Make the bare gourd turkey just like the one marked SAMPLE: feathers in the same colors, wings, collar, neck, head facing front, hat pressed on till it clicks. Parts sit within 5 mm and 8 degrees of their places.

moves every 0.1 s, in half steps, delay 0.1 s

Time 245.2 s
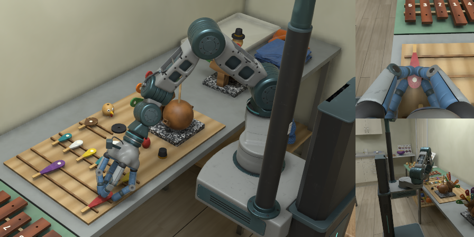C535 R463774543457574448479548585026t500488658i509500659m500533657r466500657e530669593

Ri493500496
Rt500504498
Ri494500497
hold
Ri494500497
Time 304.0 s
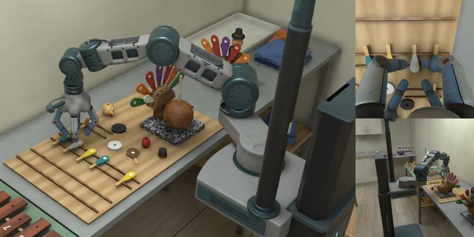C535 R431767606500600500490500599049t500466657i534500658m500534657r466500657e500682602

R503538503t500504500i495500500r505500500
R501530502t500504500i495500500m500495500r505500500
R500524500t500504500i495500500m500495500r505500500
R500516500t500504500i495500500m500495500r505500500
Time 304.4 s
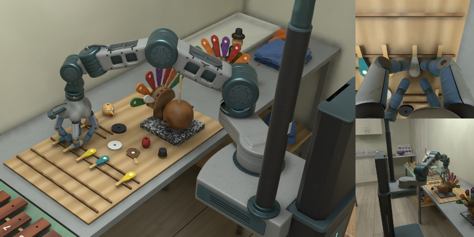C535 R432773606500600500489500599040t500471657i529500658m500529657r471500657e500684602

R502508499t500504500i495500500m500495500r505500500
Rt500504500i495500500m500495500r505500500
R500500500t500504500i495500500m500495500r505500500
Rt500504500i495500500m500495500r505500500
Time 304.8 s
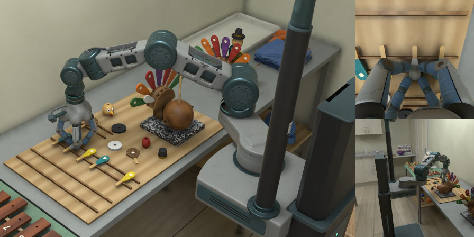C535 R432776606500600500489500599029t500476657i523500658m500523657r477500658e499685602

Rt500505500i499500500m500499500r500500499
Rt500505500m500501500r499500500
Rt500505500
Rt500505500i501500500
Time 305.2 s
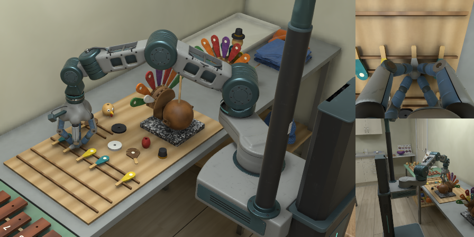C535 R432775606500600500489500599022t500481658i521500658m500522658r478500657e499685602

Rt500505500
Rt500503498i495500498m500494498r505500498
Rt500507496i487500495m500487495r513500495
Rt500511494i480500491m500480491r519500491
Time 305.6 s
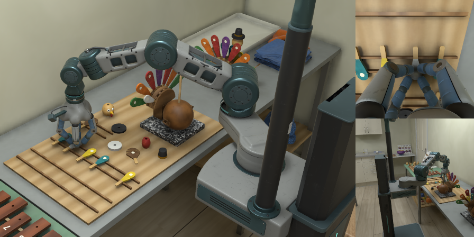C535 R432775606500600500489500599017t500484657i520500657m500520657r482500656e499685602

Rt500512494i480500490m500481491r517500492
hold
Rr515500492
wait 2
R499498498
R496492495503500497500
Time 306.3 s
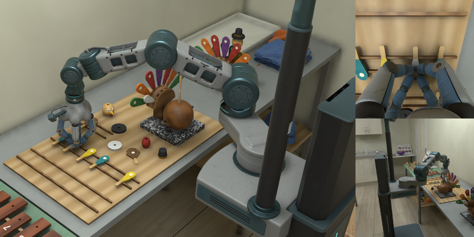C535 R432775606500600500489500599017t500484657i520500658m500519657r483500656e499685602

R490488484508502493500
R484488474513502489500
R481496471515502488500
R482504475513502489500
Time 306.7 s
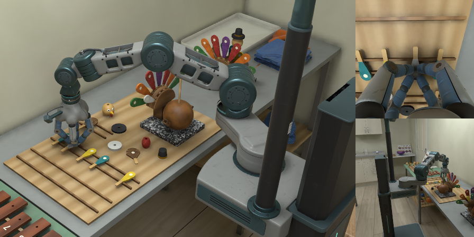C535 R429773603505600506490494599017t500484657i520500658m500519657r483500656e493686595

R489508483510502492500
R495508491
R499506496
R500502500
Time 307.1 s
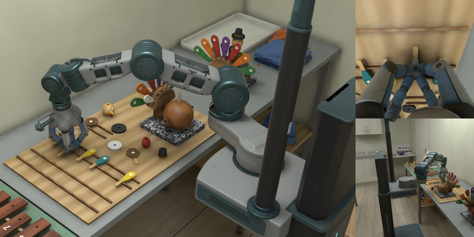C535 R427775600510599512491489599017t500484657i520500658m500519657r483500656e489688590

hold
hold
Rt500509495i484500492m500485492r512500494
R500498500t500494499i499500497m500501497r496500499
R500492500t500481500i517500500m500518500r479500501
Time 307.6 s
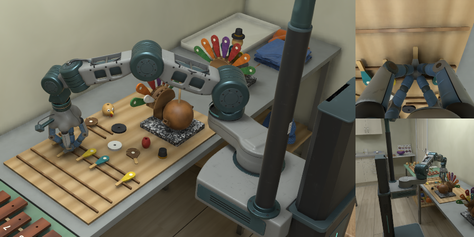C535 R427775600510599512491489599017t500484657i520500658m500519657r483500656e489688590

R500484500t500475500i524500500m500525500r473500501
R502472499495500504500t500477501i524500501m500524502r476500502
R501462502488500509500t500488500i514500500m500513500
R500460506477498519500i505500500m500505500r495500500e556484560
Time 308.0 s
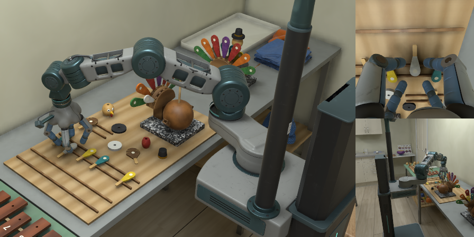C535 R427770599508599510491491599064t500458657i541500657m500541657r459500657e490686591

R498466505464498530500
R501474504457498535500
R503482501454498536500
R502496499453498534500
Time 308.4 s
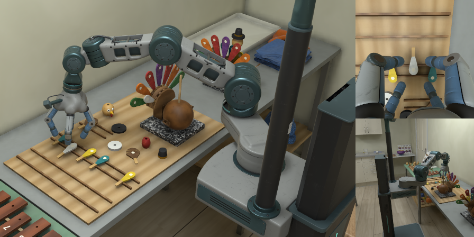C535 R426764600484597482488516598069t500456657i544500657m500544657r456500657e505681608

R503506501455498534500
R503520501467498525500
R500530500480500514500
R499524498
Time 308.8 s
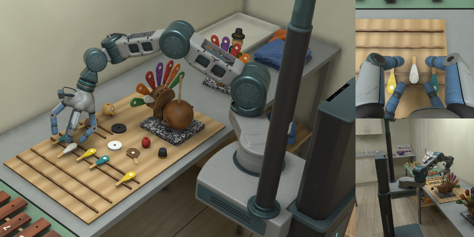C535 R426767599469586461483535592069t500456657i544500657m500544657r456500657e510684618

R501510502
hold
hold
hold
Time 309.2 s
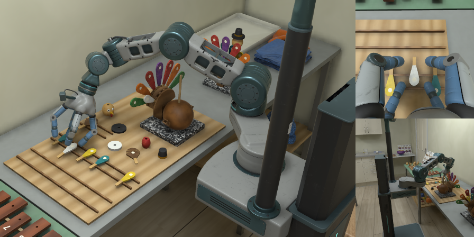C535 R426768599468586460483537591069t500456657i544500657m500544657r456500657e510685619

R501516497t500505500i495500500m500496500r505500500
R501532497499500503500e499524503
R499534498i495500500m500496500
R500522500t500504500i495500500m500496500r505500500
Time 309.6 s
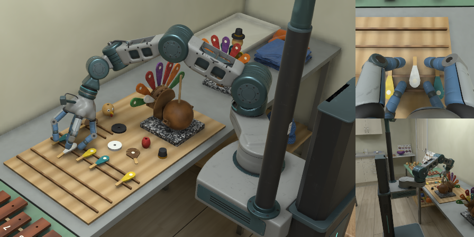C535 R426773599467585459482537591061t500461657i540500657m500540657r460500657e510688619

R501510497t500504500i495500500m500496500r505500500
R500504500500502500500t500504500i495500500m500496500
R500502500t500504500i495500500m500496500r505500500
Rt500504500i495500500m500496500r505500500
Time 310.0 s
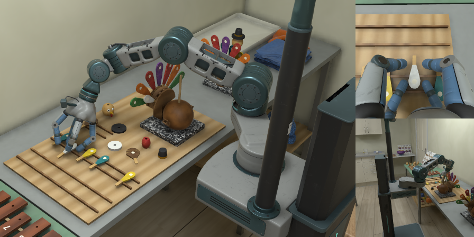C535 R426775599467585459483537591052t500465657i534500657m500536657r465500657e510689619

Rt500504500i495500500m500496500
Rt500504500i495500500m500496500r505500500
Rt500504500i495500500m500496500r505500500
Rt500504500i495500500m500496500
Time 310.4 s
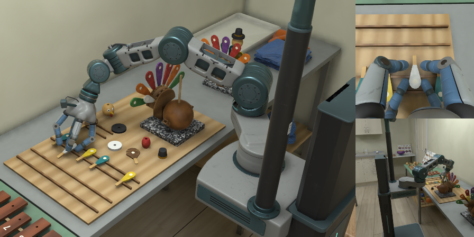C535 R426775599467585459483537591043t500470657i528500657m500532657r470500657e510689619

Rt500504500i495500500m500501500r499500500
Rt500504500i495500500r499500500
Rt500504500i495500500
Rt500504500i495500500
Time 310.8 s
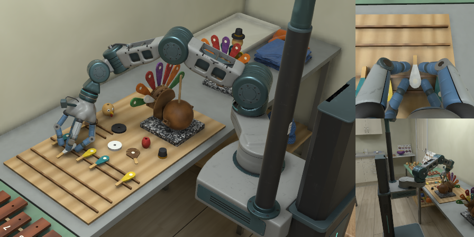C535 R426775599467585459483537591039t500475657i523500657m500533657r470500658e510689619

Rt500504500i495500500
Rt500504500i495500500
Rt500504500i495500500
Rt500504500i495500500
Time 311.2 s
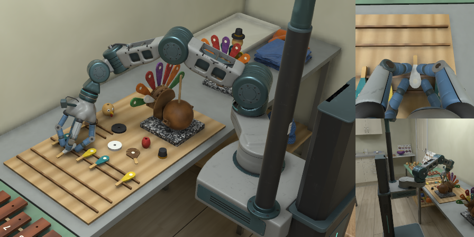C535 R426775599467585459483537591035t500480657i517500657m500533657r470500658e510689619

Rt500505500i495500500
Rt500505500i495500500
Rt500505500i495500500
Rt500505500i495500500
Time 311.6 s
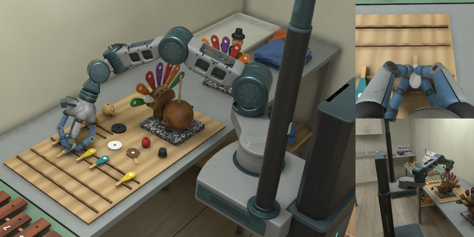C535 R426775599467585459483537591029t500486657i512500658m500533657r470500658e510689619

Rt500505500i495500500
Rt500505500i495500500
Rt500506499
Rt500503499i497500498r502500499
Rt500504497i493500496m500495499r506500498
